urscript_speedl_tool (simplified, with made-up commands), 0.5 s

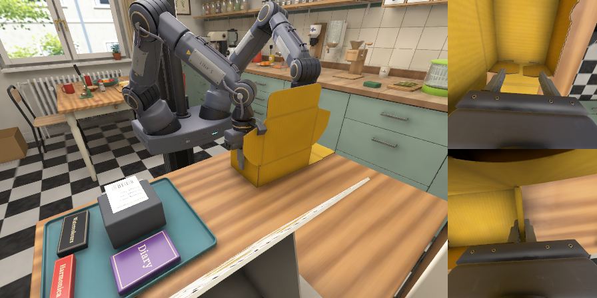R 56 375 569, 2 100 -8, -86 -2 -51, 9. L 246 335 684, 0 100 0, -51 0 86, 73. Base. Camera 419, -1 49 87, 100 2 0

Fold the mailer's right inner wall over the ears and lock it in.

right: speedl(in_tool([0.001, -0.001, 0.035, 0.05, 0.27, 0.01]), a=5)
right: rq_move(236)
left: speedl(in_tool([0.000, 0.000, 0.000, 0.00, 0.00, 0.00]), a=5)
left: rq_move(86)
set_base([0.000, 0.000, 0.000])
